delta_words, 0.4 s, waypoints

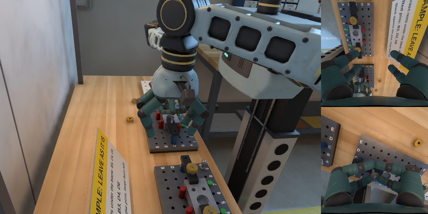R 53 408 659, -12 99 -7, -56 -1 83, 0, tips 19 -6 109, 19 7 109, -19 14 109, -19 -13 109. L 41 266 380, 0 100 0, -99 0 -17, 64, tips 19 40 124, 19 -39 124, -19 -40 124, -19 40 124. Base. Camera 516, 4 50 87, 100 -9 0

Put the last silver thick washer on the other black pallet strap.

R right 4 down 9 near 3 tipaway 0t500501500i500498499m500497498r500503498 L away 1 tipaway 0 open 1t500500500m500500500r500500500 B500500500
